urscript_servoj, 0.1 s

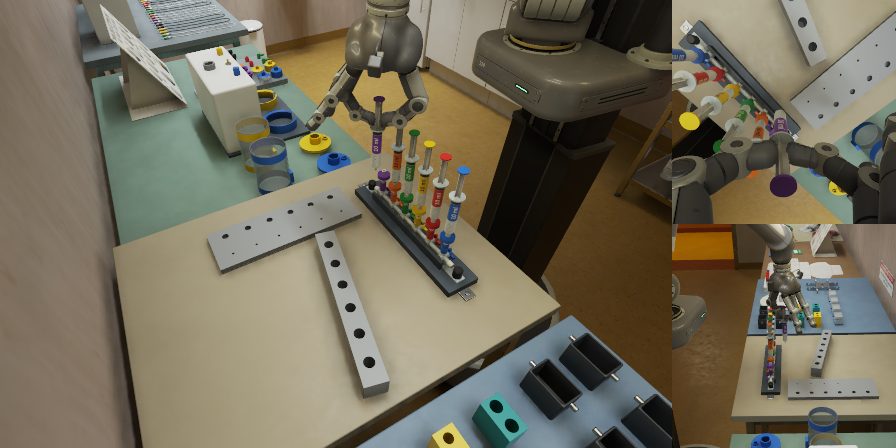R joints -47 11 -34 125 -8 52 31, 468 94 252, 3 -4 -100, 81 -59 5, 4, tips 0 -17 157, 30 106 171, 0 11 159, -30 95 176. Torso joints 872. Base. Camera 727 634 599, -22 -68 -70, -94 34 -4
servoj([-0.8127, 0.1989, -0.6020, 2.1741, -0.1398, 0.9092, 0.5381])
rq_move(247)
set_thumb([0.000, -0.017, 0.157])
set_index([0.030, 0.106, 0.171])
set_middle([0.000, 0.011, 0.159])
set_ring([-0.030, 0.095, 0.176])
set_torso([0.872])
set_base([0.000, 0.000, 0.0000])

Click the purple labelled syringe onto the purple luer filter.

servoj([-0.7953, 0.1263, -0.6312, 2.2729, -0.1904, 0.8702, 0.5365])
rq_move(255)
set_thumb([0.000, -0.009, 0.153])
set_index([0.030, 0.108, 0.171])
set_middle([0.000, -0.001, 0.152])
set_ring([-0.030, 0.095, 0.175])
set_base([0.000, 0.000, -0.0002])
